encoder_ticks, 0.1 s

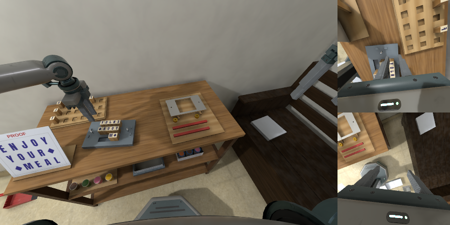R joints 122 82 -89 121 -68 115 -119, 388 -472 326, 0 0 -100, -30 -96 0, 102. L joints 96 59 -103 110 91 -82 -35, 553 349 97, -1 -1 -100, 100 7 -1, 32. Torso joints 667. Base. Camera 131 -5 588, 65 -4 -76, -6 -100 0
3441,2982,1031,3428,1274,3354,697,102,3145,2719,880,3305,3085,1114,1650,32,667,0,0,2048

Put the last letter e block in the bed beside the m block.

3442,2981,1032,3427,1275,3355,697,102,3141,2709,881,3132,3099,1112,1515,36,666,0,0,2048
